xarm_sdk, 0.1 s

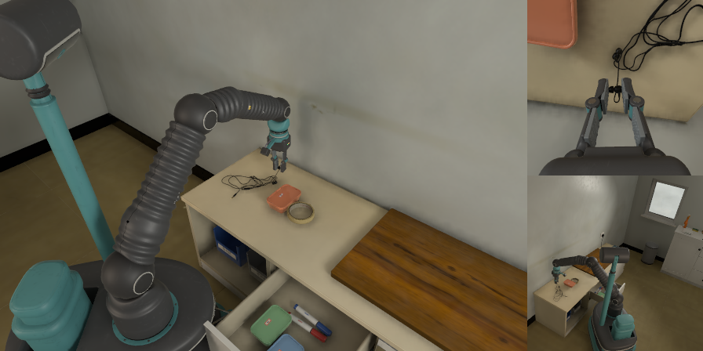R 464 518 461, 0 0 -100, -85 52 0, 18. Camera 399 -596 1282, 0 79 -61, 100 -4 -4
arm.set_servo_cartesian([464.2, 518.0, 461.2, -179.9, -0.2, -121.4])
arm.set_gripper_position(159)

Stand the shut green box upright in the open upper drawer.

arm.set_servo_cartesian([475.4, 512.6, 444.9, -179.9, 0.1, -121.4])
arm.set_gripper_position(0)
